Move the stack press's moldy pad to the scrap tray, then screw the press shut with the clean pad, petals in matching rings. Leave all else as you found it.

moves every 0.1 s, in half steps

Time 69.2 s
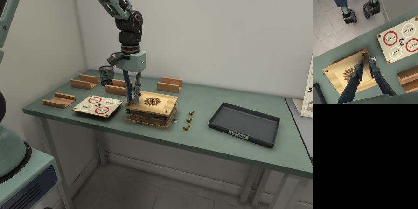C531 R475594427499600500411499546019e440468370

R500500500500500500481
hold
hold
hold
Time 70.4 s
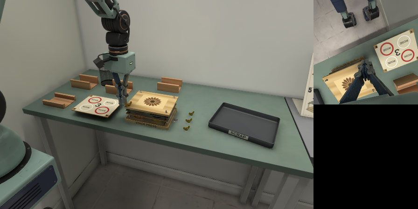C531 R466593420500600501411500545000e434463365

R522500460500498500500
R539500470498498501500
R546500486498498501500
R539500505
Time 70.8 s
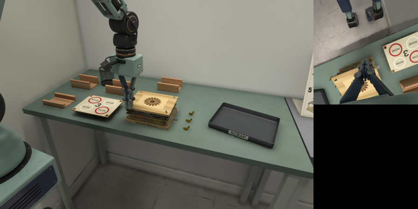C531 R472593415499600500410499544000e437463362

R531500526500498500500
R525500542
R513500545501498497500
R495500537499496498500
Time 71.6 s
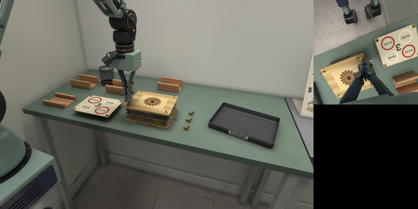C531 R469593426500600500408500540000e437466368

R471500474500498500500
R475500458
R488500453499498503500
R507500462
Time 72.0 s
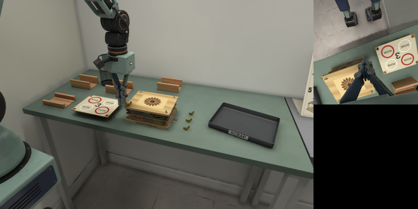C531 R466593419499600500408499539000e434463363

R528502470500498500500
R542500477500498500500
R545498489
R537500505498498501500
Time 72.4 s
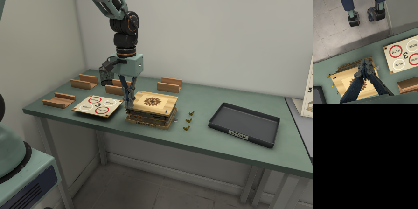C531 R474593415499600500407499537000e437463361

R529500526
R521500543499498498500
R509500546501498497500
R493500538502498499500
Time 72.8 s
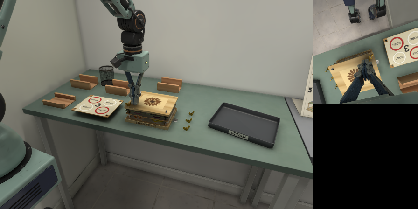C531 R477593423499600500407500536000e440466366

R473500527500498500500
R457500521500496500500
R454500509
R462498493
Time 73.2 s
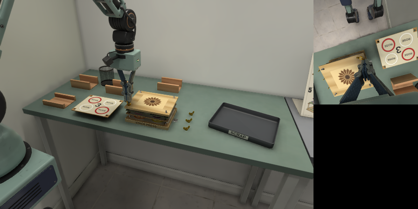C531 R470593427500600500406500534000e437466368

R473500473500498500500
R479500457
R490500452
R507498462501498502500
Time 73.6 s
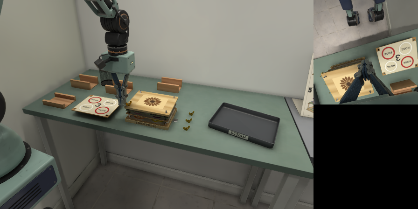C531 R466593419500600500406500533000e434463363

R529502472
R543500479498498501500
R547500492
R537500510500498500500
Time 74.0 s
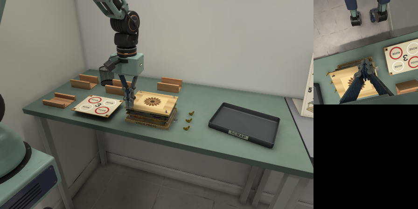C531 R474593415499600500405499531000e437463362

R528500529
R519500544499498498500
R507500545499496498500
R490500537
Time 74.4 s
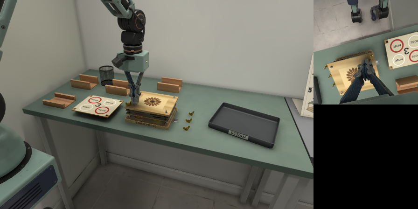C531 R477593423499600499404499529000e440466367

R470498526502498499500
R456500519
R453500508502498499500
R461500491
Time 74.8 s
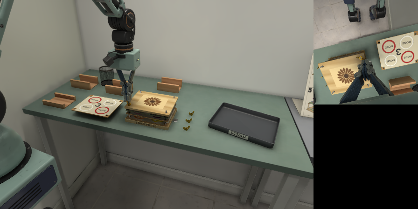C531 R469593426500600500404500528000e437466368

R474500470501498502500
R482500455
R494500452498498501500
R512498462500498500500
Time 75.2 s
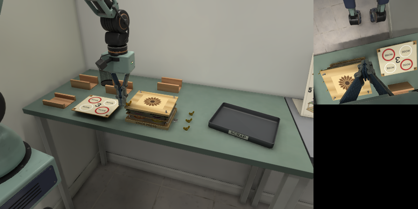C531 R466593418500600501404500526000e434463362

R530500474
R545500482498498501500
R545500498
R535500511500498500500
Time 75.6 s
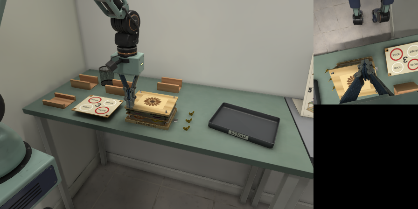C531 R474593415499600500403499525000e438463361

R524500529500496500500
R515500544
R502500545
R489500535499498498500
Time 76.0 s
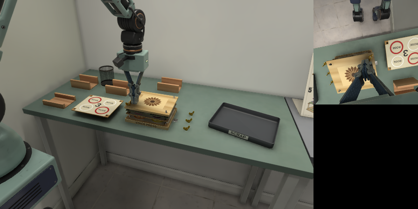C531 R477593424499600500403499523000e441466366

R469500524
R456500515502498499500
R457498501
R464498487500498500500
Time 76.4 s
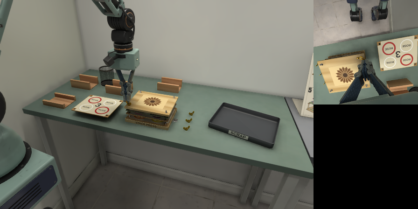C531 R468592426500600500402500522000e437466367

R476500469
R488500457501498502500
R500500456501498502500
R513500466500498500500
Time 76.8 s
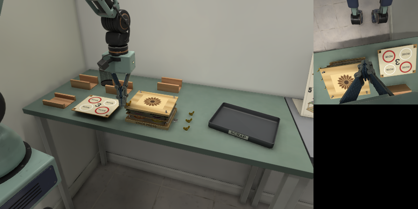C531 R466592418499600501402499520000e435462362

R532500477500496500500
R544500485
R543500499498498501500
R534500513
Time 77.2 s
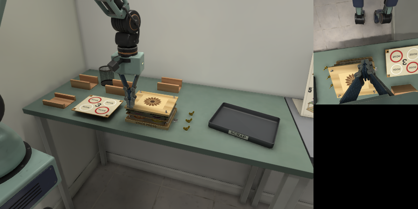C531 R475592416499600500402499518000e438463361

R523502532500498500500
R513500545
R500500546499498498500
R489500535499498498500
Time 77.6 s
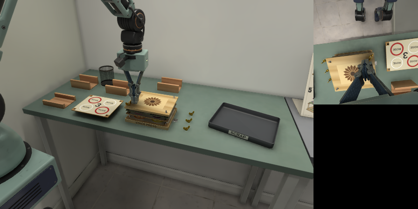C531 R477593424499600500401499517000e441466366

R487504525
R495506518
hold
R499502503
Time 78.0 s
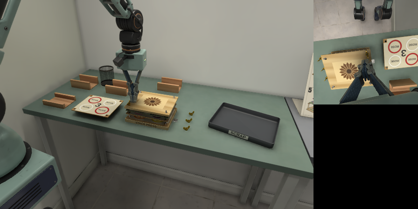C531 R475593427500600500401500517000e441468369

hold
hold
R500500500500500500523
hold
hold
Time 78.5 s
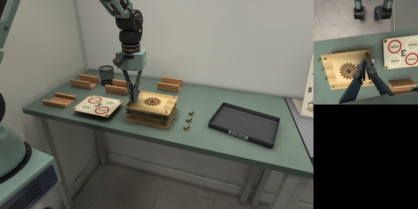C531 R475593427500600500401500517010e441468369

hold
hold
hold
R495500498
R484500494500498500500
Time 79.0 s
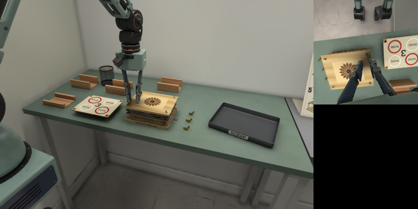C531 R475593427500600500401500517023e440468369

R479500487
R485500476500498500500
R493498470
R498498475500498500500
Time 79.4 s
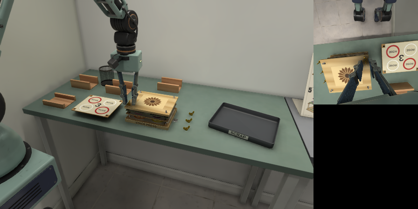C531 R472593423500600500401500515023e438465366

R497500484
hold
hold
R501500502500500500477
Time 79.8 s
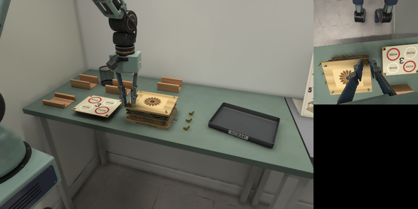C531 R471593421500600500401500514023e438465364

hold
R500500500
hold
hold
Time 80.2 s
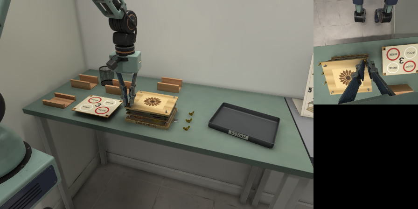C531 R471593421500600500401500514011e438465364

hold
hold
R502496499
R502492499
R502492499
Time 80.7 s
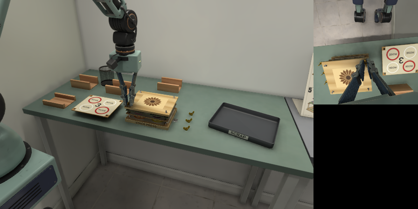C531 R471593421500600500401500514011e438464364

hold
hold
hold
R502490499500500500500
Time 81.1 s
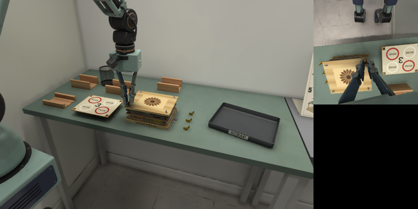C531 R471592421500600500401500514011e438464364

R504478498
R514472492500494500500
R530474483500484500500
R554484470500474500500
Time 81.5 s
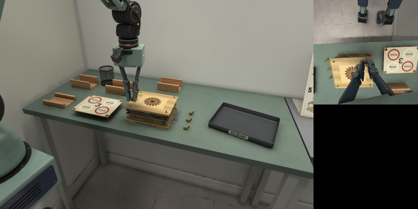C531 R476586418500600500400500506011e437463361

R574496461500468500500
R584500457500464500500
R581500456500462500500
R581500456499462498500
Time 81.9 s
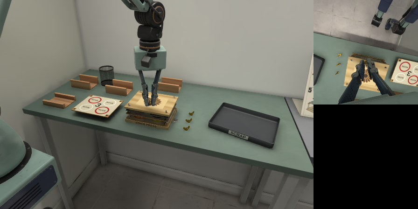C531 R494586409499600501402499479011e445464357

R581502456499464498500
R583502455499464498500
R581500456500462500500
R575506458500462500500
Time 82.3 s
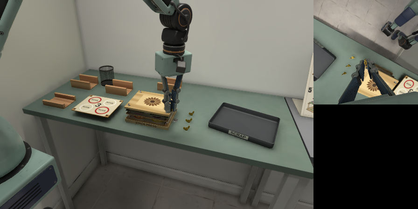C531 R512586399499600501412499453011e454467354

R567518464499464498500
R550538474499464498500
R532556484499462498500
R518574492499462498500
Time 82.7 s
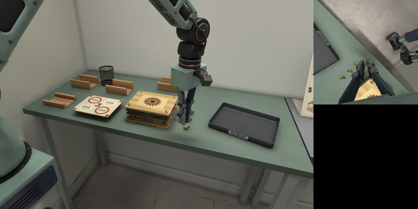C531 R521594394499600500426499433011e464473352

R505582498502466499500
R499574498502474499500
R497552499500482500500
R498532501
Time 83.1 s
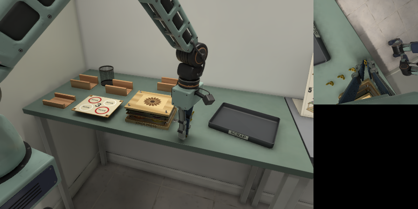C531 R522610394499600500442499418011e471480354

R501516502
hold
hold
R500502500502500499512
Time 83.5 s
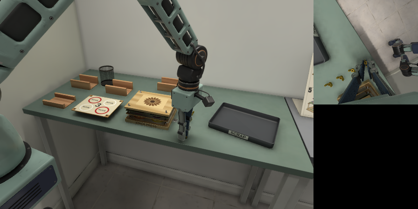C531 R522611394499600500442500418011e472481354

hold
hold
hold
R500496500
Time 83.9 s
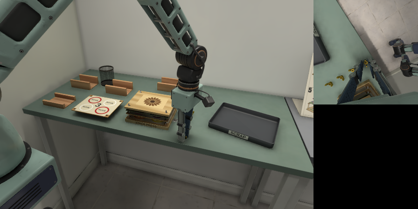C531 R522611394500600501443501418022e472481354

R500486500
R500462500
R498438501
R500422500
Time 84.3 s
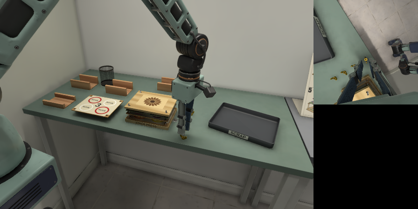C531 R521601394500600501442501418023e469477352

R500418500
R499432498
R500454500498500501500
R500476500
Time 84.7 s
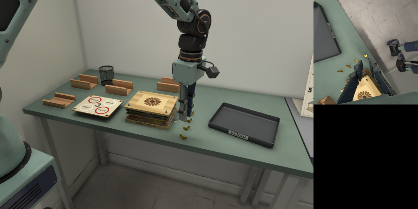C531 R522588394500600500443500418023e463471349

hold
R500498500
hold
hold
B496500500
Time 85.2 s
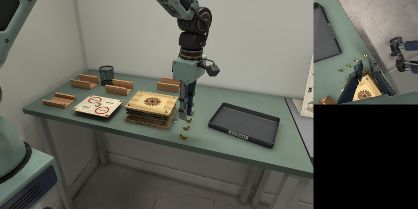C531 R522588394499600500443500418023e463471349

B486499500
B471497500
B458495500
B448493500
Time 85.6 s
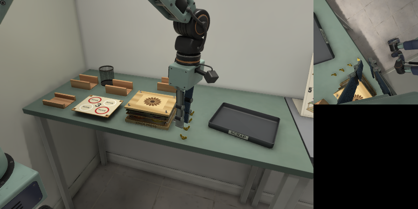C531 R517588381499600500443500418023e459471338

B443493500
B443493499
B447494499
B455495500
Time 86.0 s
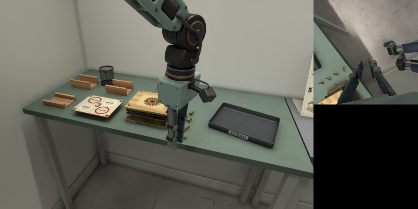C531 R510588357500600500442500418023e452471315

B467496500
B482498500
hold
hold
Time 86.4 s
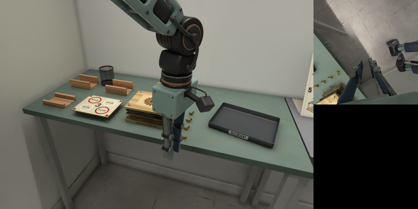C531 R508588351500600501442500418023e449471305

hold
hold
hold
R497502508507502495490
